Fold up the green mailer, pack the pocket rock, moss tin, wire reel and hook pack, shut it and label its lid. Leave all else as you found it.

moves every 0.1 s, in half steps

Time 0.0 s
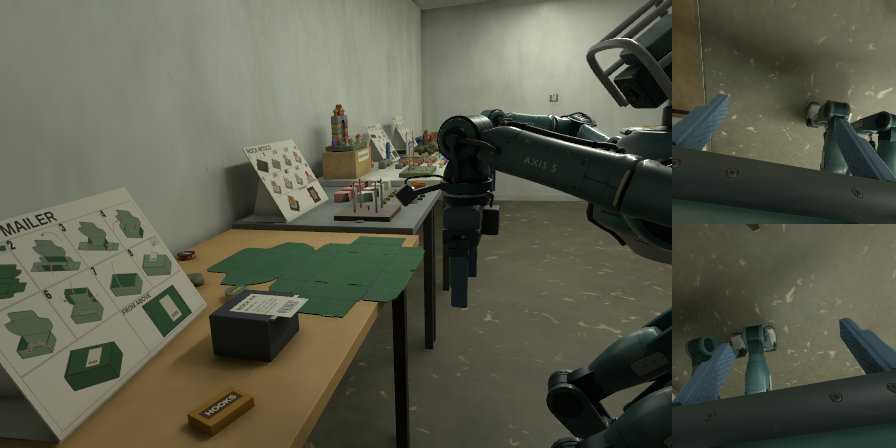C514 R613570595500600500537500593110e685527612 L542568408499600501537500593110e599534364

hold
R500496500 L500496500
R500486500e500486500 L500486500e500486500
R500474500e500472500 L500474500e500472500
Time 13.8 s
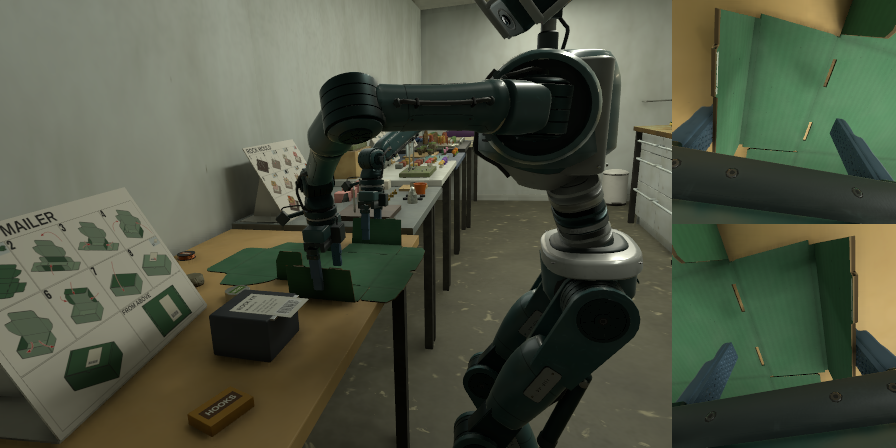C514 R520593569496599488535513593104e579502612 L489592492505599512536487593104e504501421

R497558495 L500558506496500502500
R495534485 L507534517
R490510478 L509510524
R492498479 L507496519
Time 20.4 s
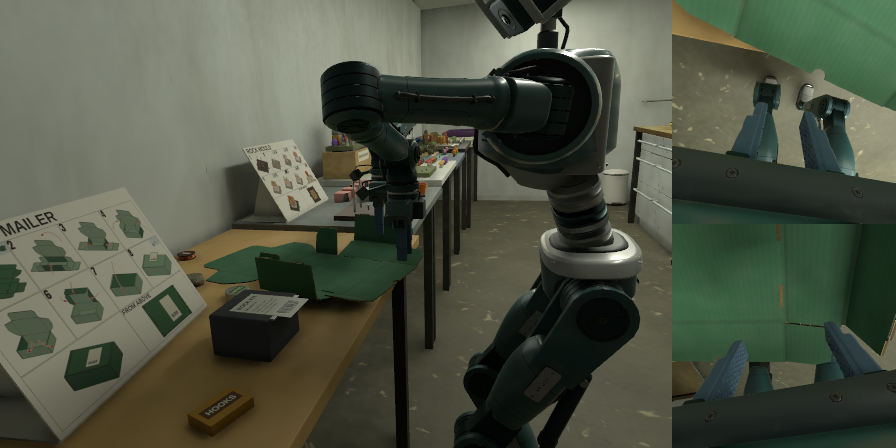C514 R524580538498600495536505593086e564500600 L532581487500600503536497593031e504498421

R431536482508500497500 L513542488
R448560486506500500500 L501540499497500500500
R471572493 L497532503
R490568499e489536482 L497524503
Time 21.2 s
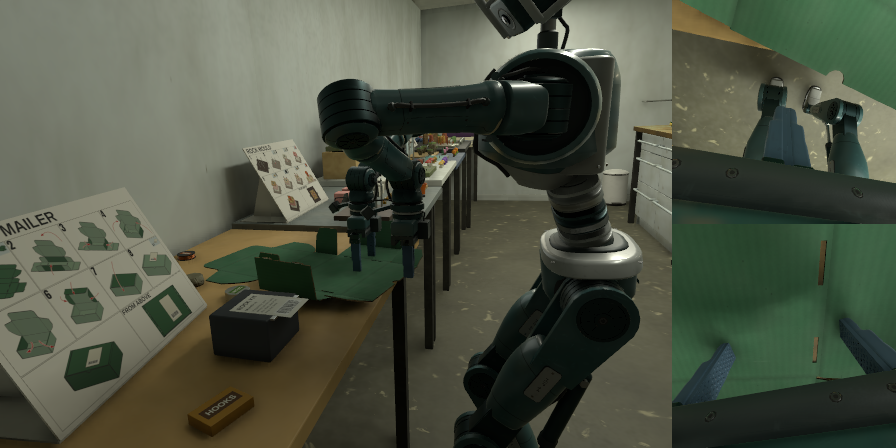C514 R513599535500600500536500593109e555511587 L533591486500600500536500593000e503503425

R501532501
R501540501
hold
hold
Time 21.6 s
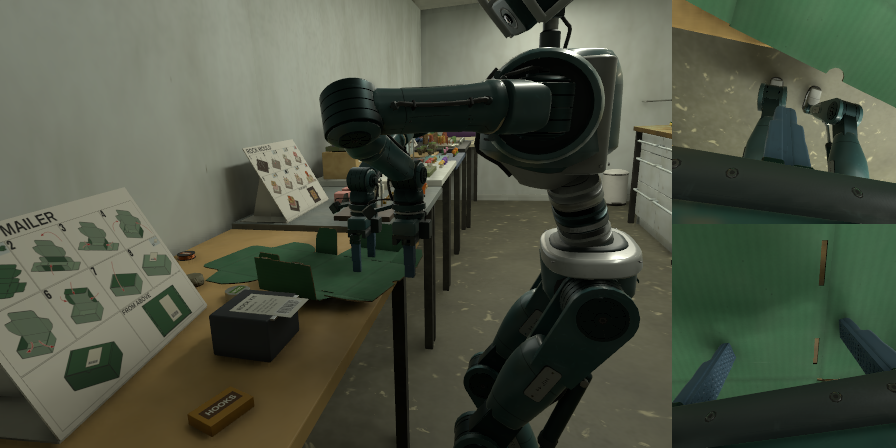C514 R513600535499600500536501593109e555511588 L533591486500600500536500593000e503503425

R501540501
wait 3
L493500502
hold
hold
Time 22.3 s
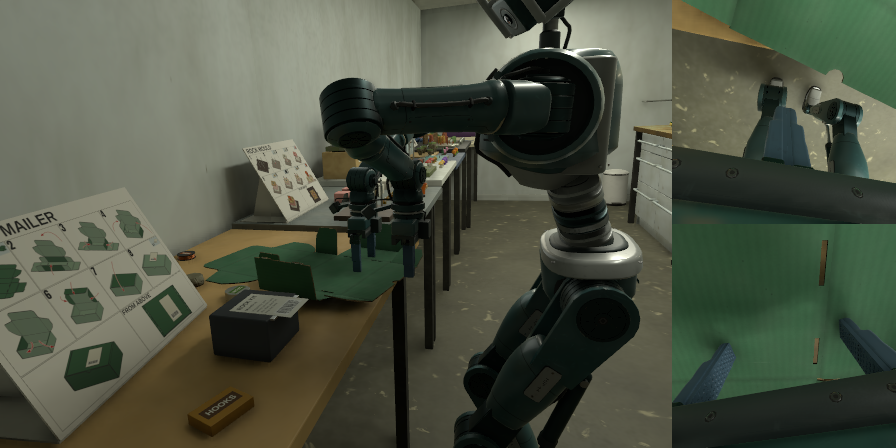C514 R513600535500600500536501593109e555512588 L533590486500600500536500593000e503503425

hold
R501502501501500499460 L486484495503500497540
R497462503501502499460 L472468489505500497500
R483422519500506500460 L458472481510498498500
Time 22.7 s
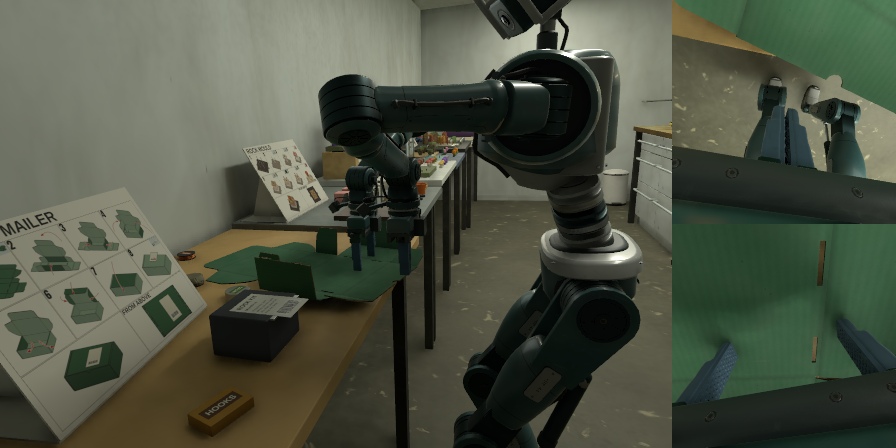C514 R512597535501600500536500593100e555510588 L530587485501600502536498593006e504501420

R467398537500512503460 L452488473511498496500
R451410561500520500460 L446500471512498495500
R438428573500522500460 L449504476512498495500e526498443
R427448582500520500467 L468502485
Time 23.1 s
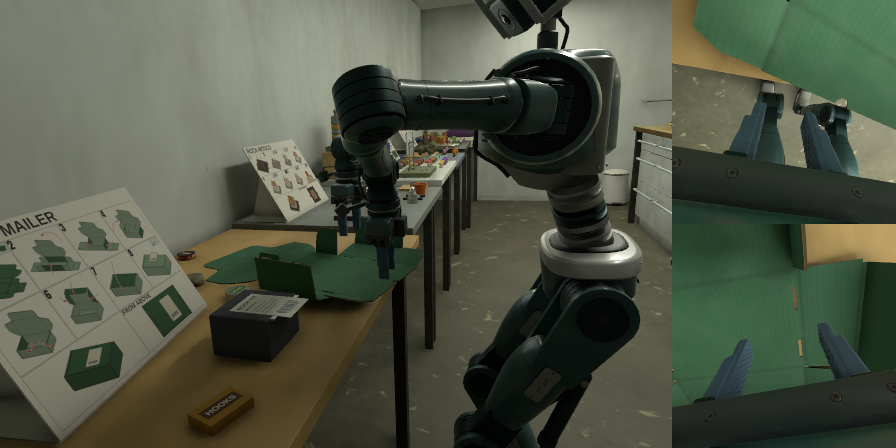C514 R503578547500600500548500588064e558501593 L519586479504599511534489593040e510500405

R426474581500514500500
R437520568
R453564547500502500500
R476580521
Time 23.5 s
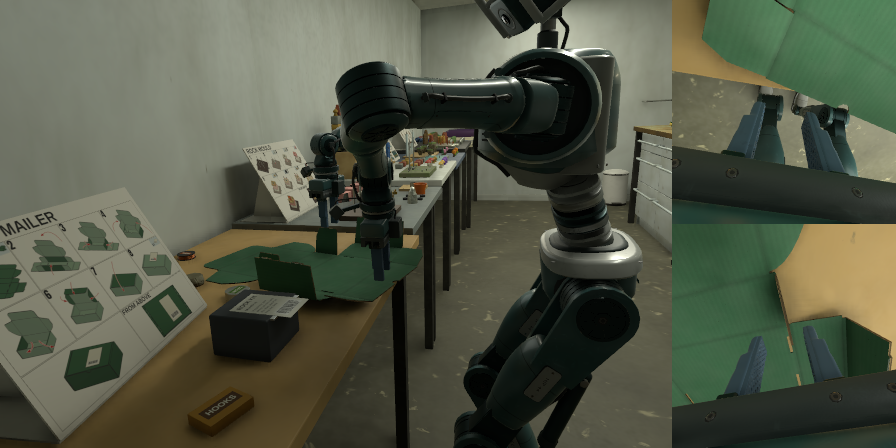C514 R490581561500600500553500585040e556505590 L518586479504599511534488593040e511500404

R491570508501500501460
R500542500
hold
hold
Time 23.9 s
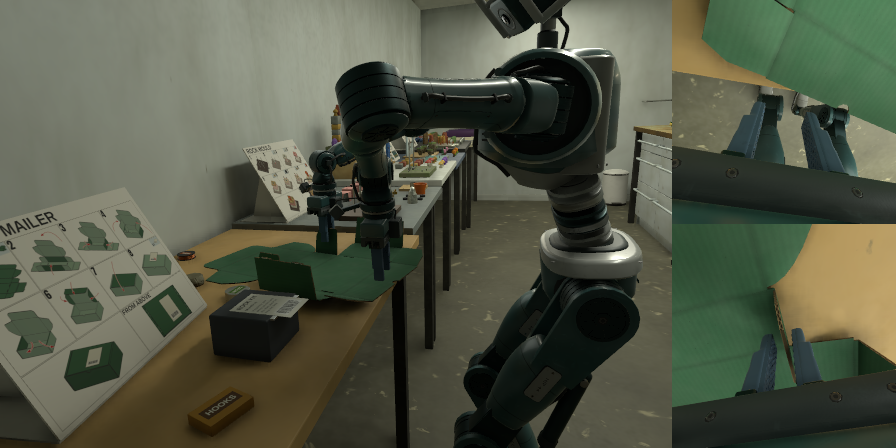C514 R489590562500600500553500585013e555511588 L518586479504599511534488593040e511500404

hold
hold
hold
hold
R500500503500498500500
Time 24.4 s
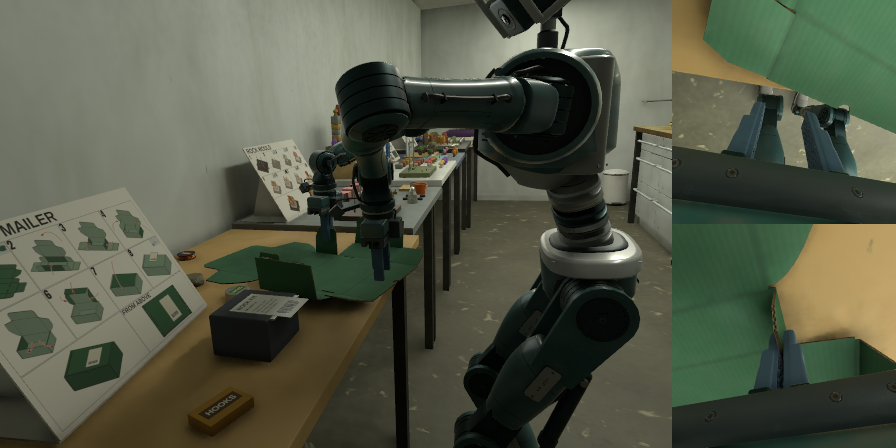C514 R489590562500600500553500585002e555511588 L518586479504599511534488593040e511500404

R502500515500488500500
R505500528500478500500
R506502535500472500500
R508502534500472500500
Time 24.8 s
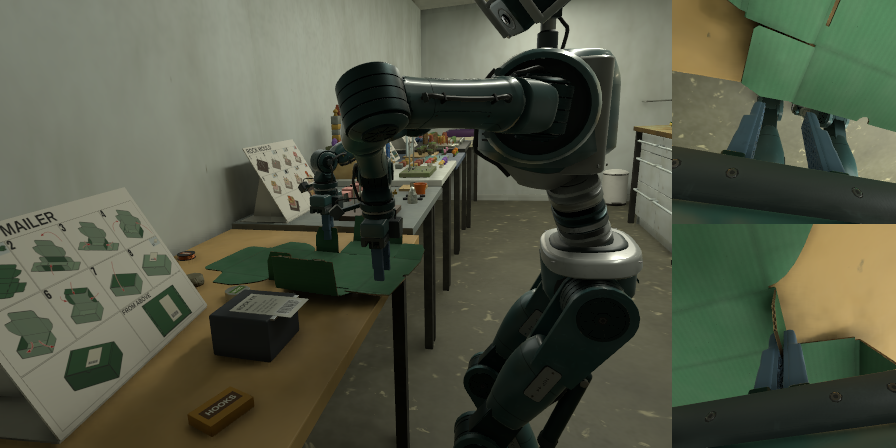C514 R490590567500600500541500591002e557511591 L518586479504599511534488593040e511500404

R504500522500482500500
hold
hold
hold
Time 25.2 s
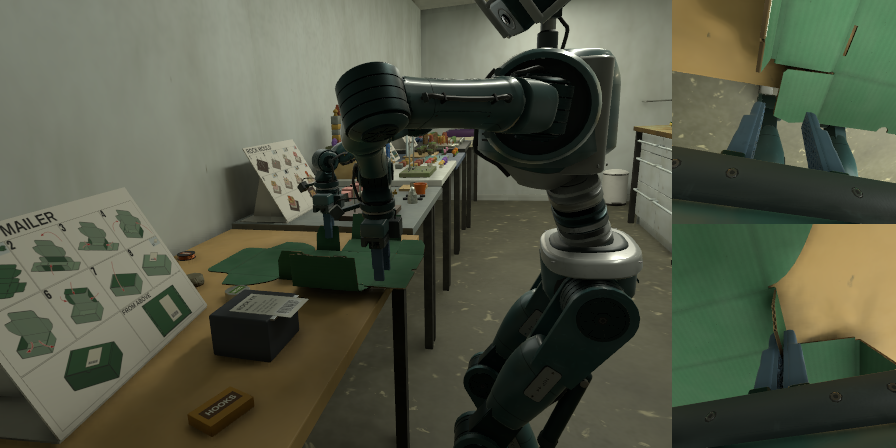C514 R490590569500600500534500594002e558511592 L518586479504599511534488593040e511500404

hold
hold
L503500500
L506500500
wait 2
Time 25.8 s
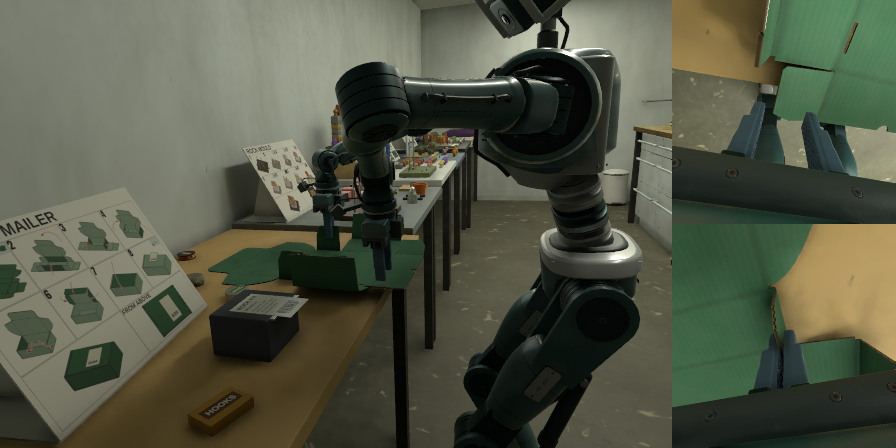C514 R490590569500600500534500594002e558511592 L518586479504599511534488593040e511500404

hold
B502500500
B510500500
R500502500 B518500500
L496502502 B519500500
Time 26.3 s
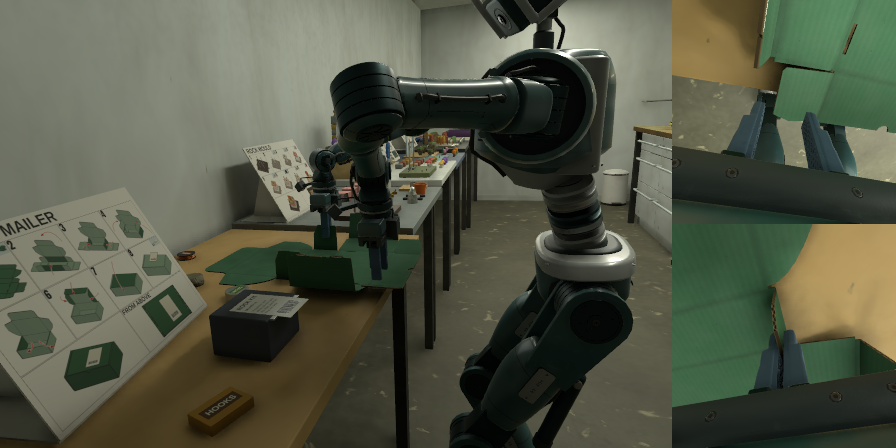C514 R487590570500600500534500594002e554511593 L515586480504599511534488593040e507500406

hold
hold
hold
hold
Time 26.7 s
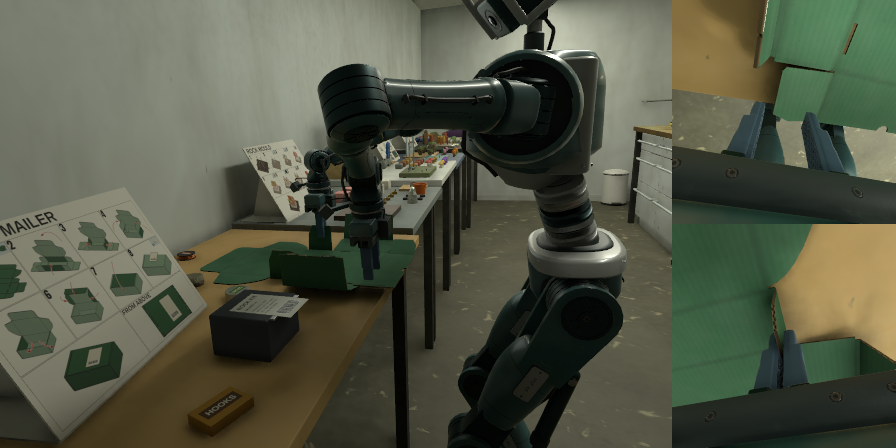C514 R485590571500600500534500594002e552511594 L513586481504599511534488593040e505500407

hold
hold
R500500500500500500516
hold
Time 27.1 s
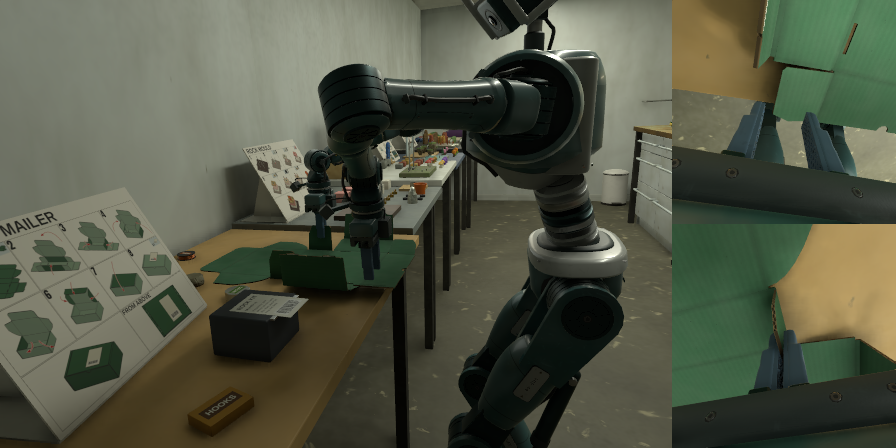C514 R484590571500600500534500594003e552511594 L512586481504599511534488593040e505500407

R500498500
hold
R500498500500500500522
R500472500
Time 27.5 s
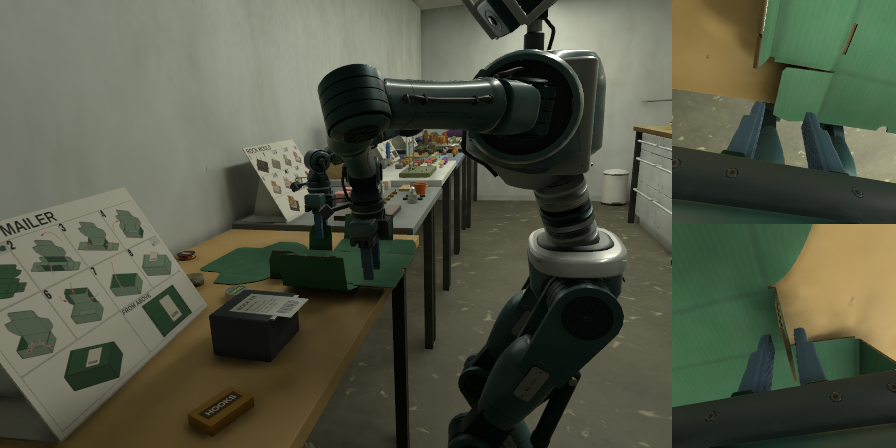C514 R484590571500600500534500594027e552511594 L512586481504599511534488593040e505500407

R503434500
R534426495499500501500
R577446488496500502500
R612476485494500500500 L500506503
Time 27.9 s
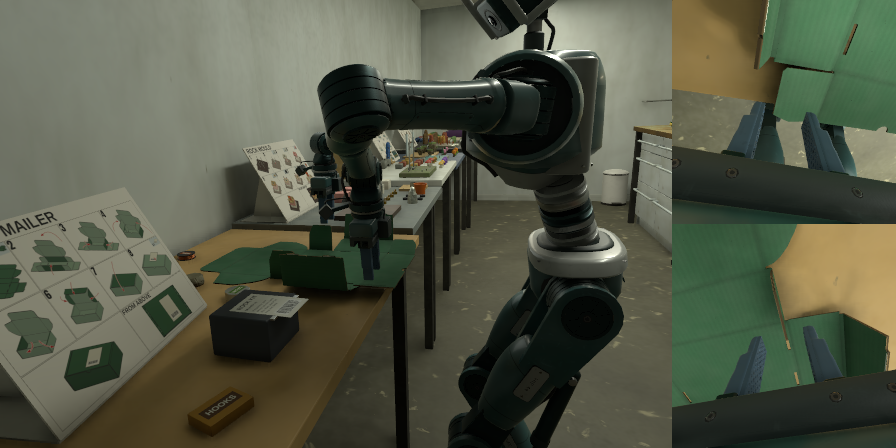C514 R492577570499600499534501594040e558503602 L512586481504599511534488593040e505500407

R628500482494500500500 L502516504
R635518481492500501500 L500516503
R635528483492500501500e581502556 L501508501
R634538488492500501500e582508549 Le500500500
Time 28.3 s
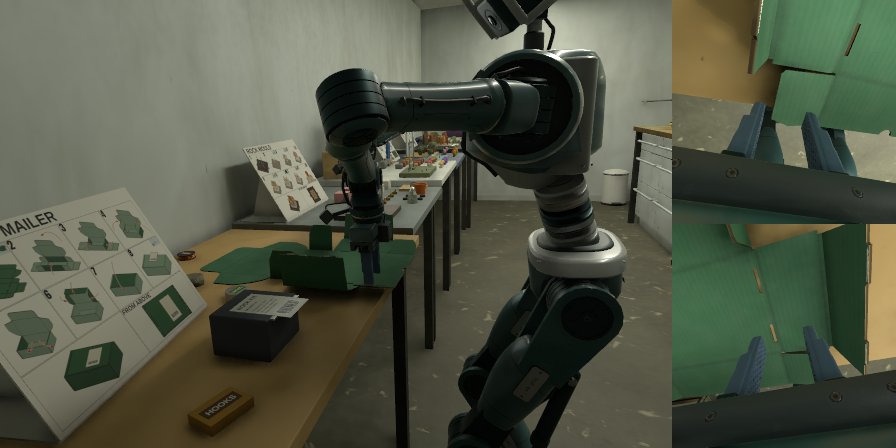C514 R519579567497600494534506594040e575501616 L513588482504599511534488593040e504501408

R630548492493500502500
R612550495493500502500
R586538496494500500500
R551526500496500499500
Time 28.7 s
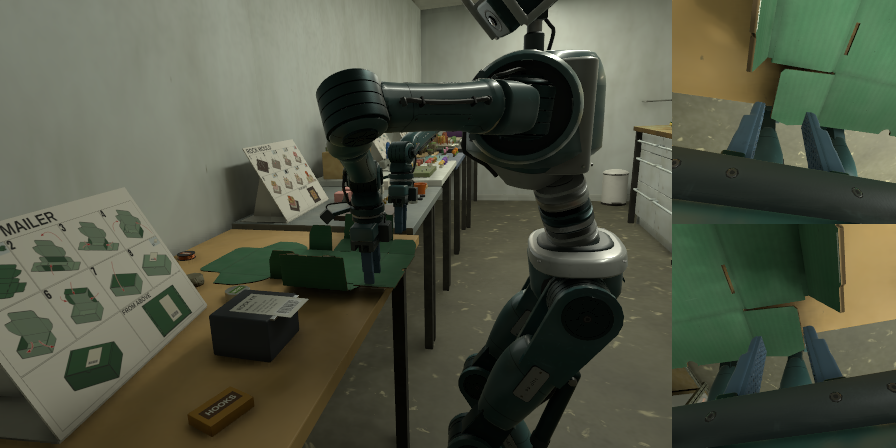C514 R542588565495599489534512593040e591506623 L513588482504599511534488593040e504501408

R521512500
hold
hold
R499518499 L500514500
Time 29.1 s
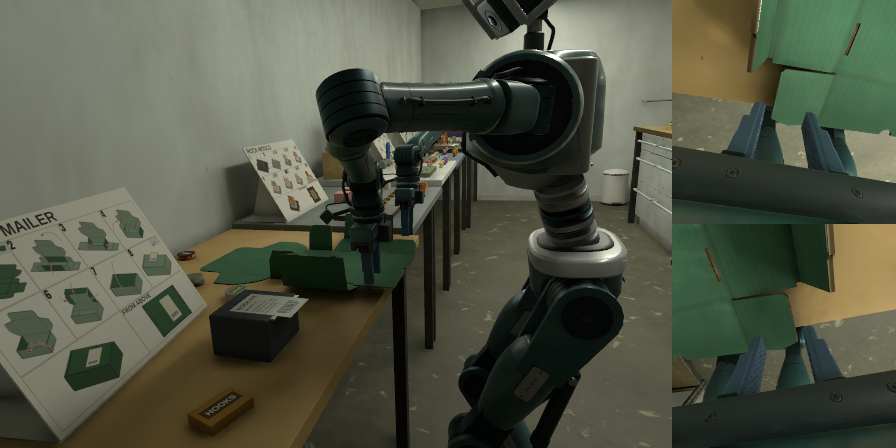C514 R545589565496599488534512593040e593507624 L513588482504599511534488593040e504501408

R498534496 L501526501
R498534493 L502526504
R497522492 L503518505
R498510490 L505510510
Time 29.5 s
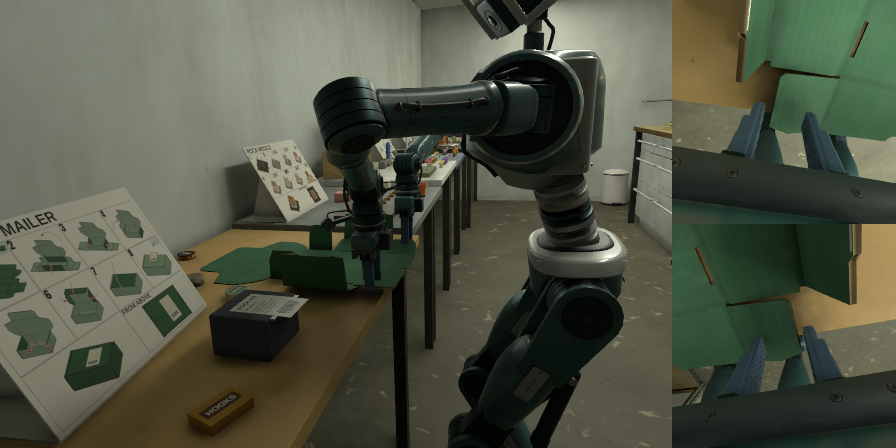C514 R545596564496599488534512593040e591510623 L513593482504599511534488593040e503504410

R495498485 L505502515
R492478479 L507484519
R490460472e478476494 L509466524
R486452461497498503500e475478492 L514458536504502498500
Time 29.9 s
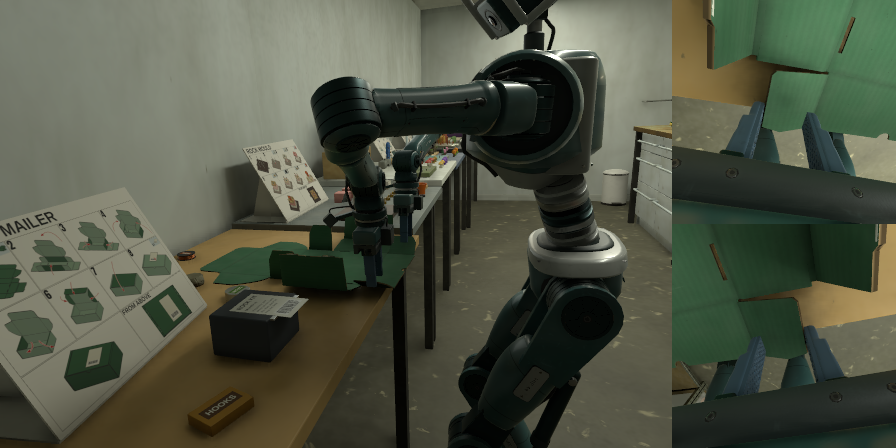C514 R543591561496599489534511593042e587508622 L514590486504599510534489593041e502503413

R483458450495498503500e470484489 L516462546507502498500
R481468443489500504500 L518468556511500496500
R478476440482500505500 L522476560517500493500e492498527
R478488438478500507500 L524488561521500492500e493506523
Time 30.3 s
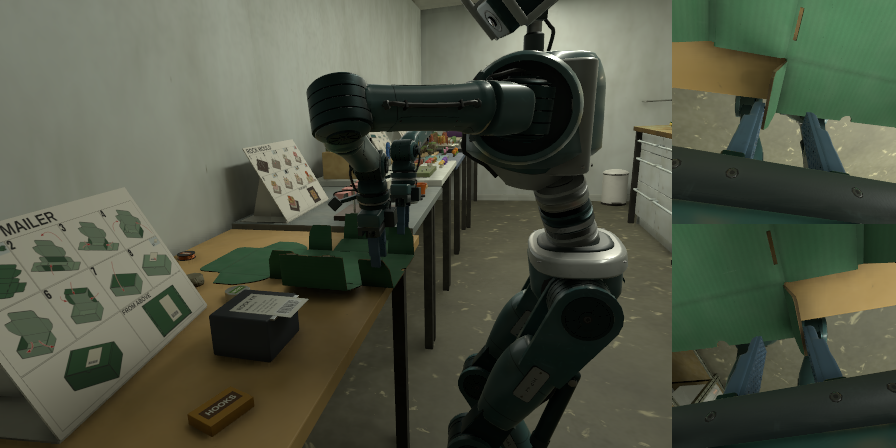C514 R540584549494598482533519592040e581506619 L518583496507598518534481592040e500501418

R478504440478500507500 L522504560522500493500e493516520
R481520446479500508500 L520520555521500492500
R481532452481500507500 L517530550519500493500
R486540464483500507500 L514540536517500493500
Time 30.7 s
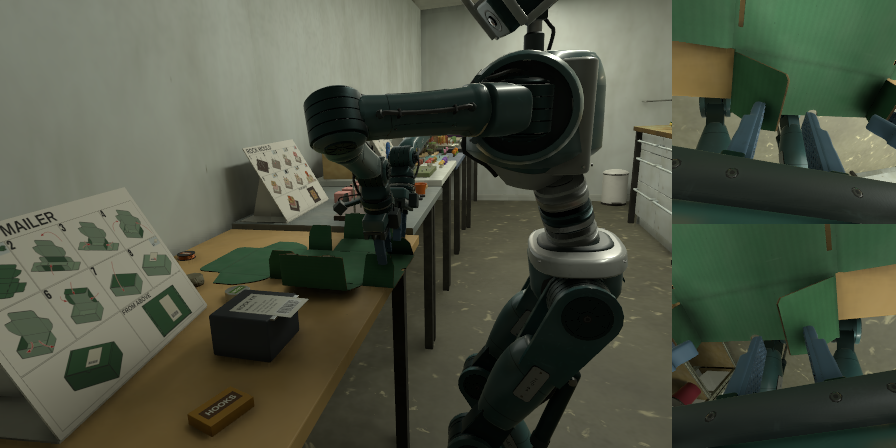C514 R535587538489594468532534588040e577511617 L523586508512594532533466588040e498506423

R490544475486500506500 L509544524515500495500
R495544485492500503500 L505544515
R497538492 L503536508
R500524497 L500524503
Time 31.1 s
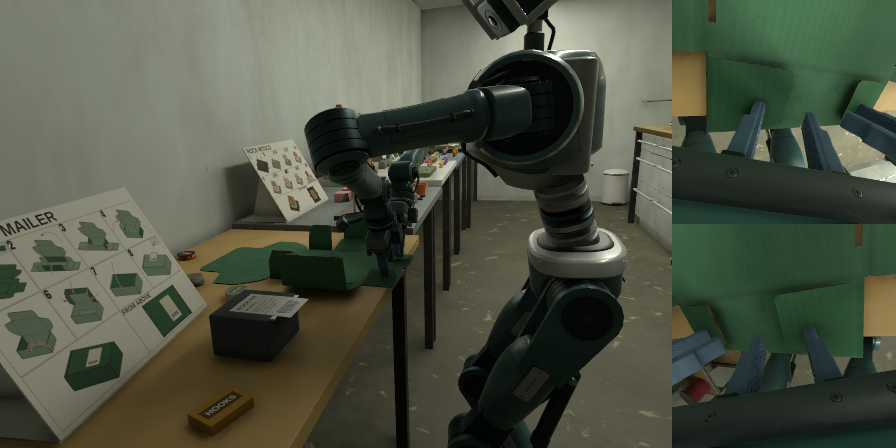C514 R534595534486592462531540586040e577517615 L524594512514592538532460586040e498513425

R500516497 L500510500
R501494501501500499500 L499488499497500500500
R503470505505500497500 L497464492492500501500e497470503
R508444521517500493500 L491442476482500505500e494442500
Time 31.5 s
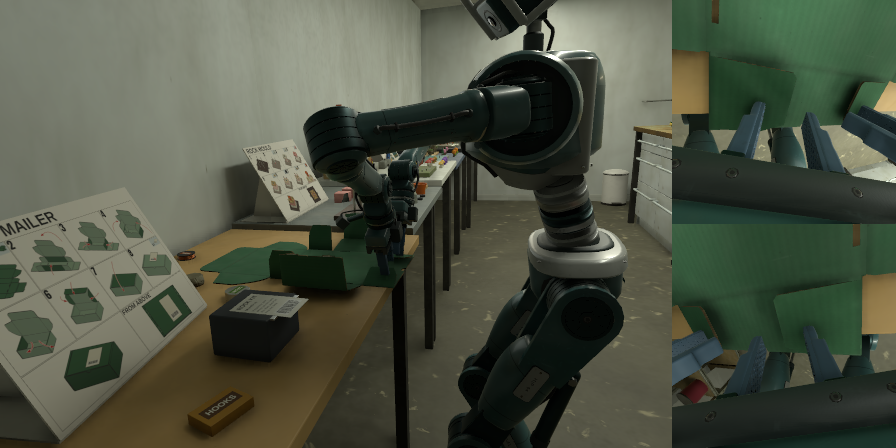C514 R534593535487593465531538587040e576516615 L524592511513593535532462587040e498511425

R514432539526500491500 L485434460475500510500
R521436558531500490500e500434506 L478438443469500510500
R520448565529500488540 L479448433469500510500
R488470538522500490540 L498472445476500509500
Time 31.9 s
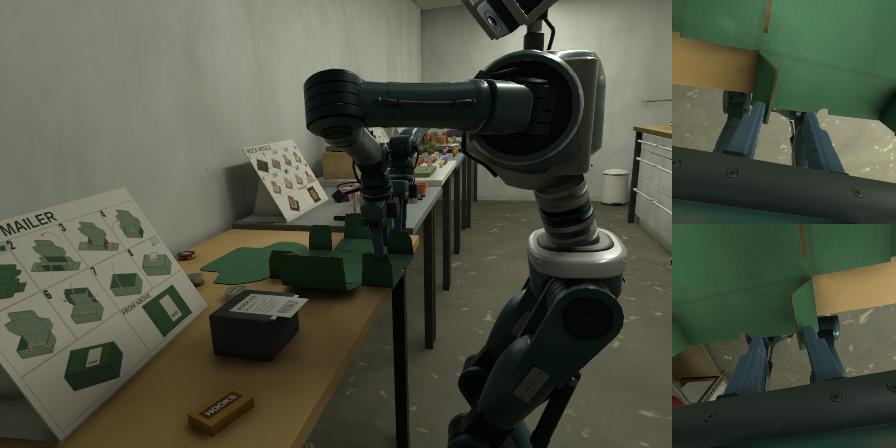C514 R538580545494598484533518593041e576504617 L520579500506598516534483592040e499498423

R449490500515500495540 L519496463483500507500
R422500479512500495540 L534508471485500505500
R413502474511500496540 L541512469485500505460
R413504474511500496540 L538524472488500505500
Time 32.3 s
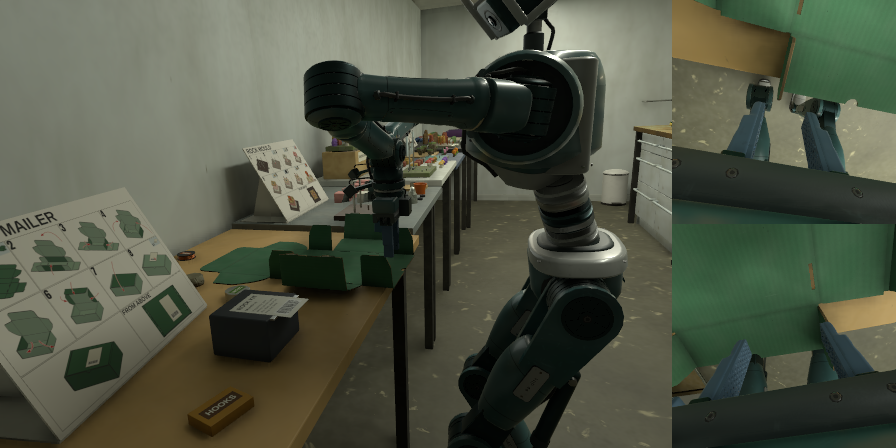C514 R524579543498600493534507594078e564502607 L526579493501600505534495594037e498496426

R416514477510500498532 L530536478490500502500
R429538480508500497500 L513542488494500500500
R448560486 L500540497e497518516
R474570493503500500500 L496532502
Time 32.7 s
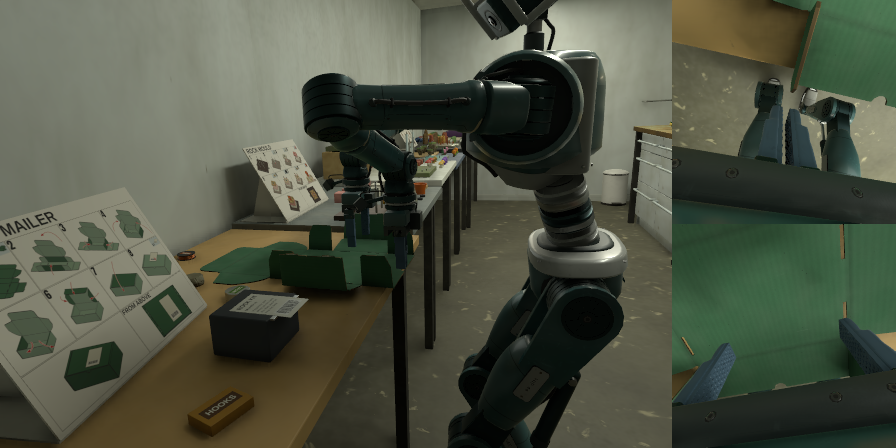C514 R509586539501600499534500594110e552507595 L529587490500600500534500594001e497501430

R492568501 L497524503
R499554501 L499514501
R500542500
R500534500
